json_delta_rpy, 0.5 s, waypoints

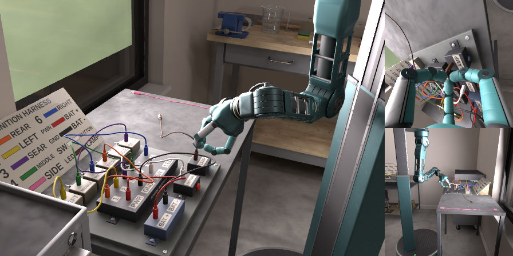R 361 12 884, 52 -15 -84, -10 97 -24, 8, tips 0 -13 136, 10 6 136, -11 6 136. Base. Camera 494 888 1397, -11 -88 -46, -99 9 6

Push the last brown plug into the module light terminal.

{"arm": {"position": {"x": 6.1, "y": -23.1, "z": 69.7}, "rotation": {"roll": 34.1, "pitch": -13.8, "yaw": -33.5}, "grip": 0.10, "thumb": {"thumb_x": 0.0, "thumb_y": -2.1, "thumb_z": 0.6}, "index": {"index_x": 3.3, "index_y": 1.7, "index_z": 1.1}, "middle": {"middle_x": -2.4, "middle_y": 1.4, "middle_z": 0.5}}, "base": {"forward": 0.1, "left": 0.0, "turn_left": 0.0}}
